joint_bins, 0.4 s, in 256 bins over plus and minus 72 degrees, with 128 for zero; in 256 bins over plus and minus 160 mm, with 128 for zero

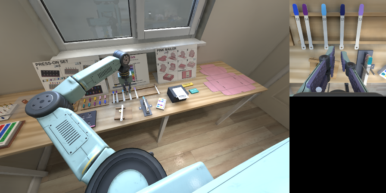R joints -40 95 85 98 84 95 126, 738 -89 101, -1 0 -100, -10 -100 0, 14. Torso joints 582. Base. Camera 230 -28 590, 63 -24 -74, -35 -94 0

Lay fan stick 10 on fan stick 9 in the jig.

128 123 134 115 134 123 141 31 128 128 128 128
